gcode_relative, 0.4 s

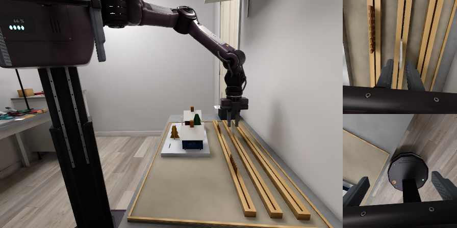R 438 69 378, 0 0 -100, 0 -100 0, 110. L 218 662 79, 0 0 -100, 56 83 0, 22. Base. Camera 739 104 349, -87 41 -27, 45 89 -7

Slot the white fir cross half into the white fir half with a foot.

T2 G91 G1 X0.0 Y0.0 Z0.0 A0.0 B0.0 C0.0 S0.1
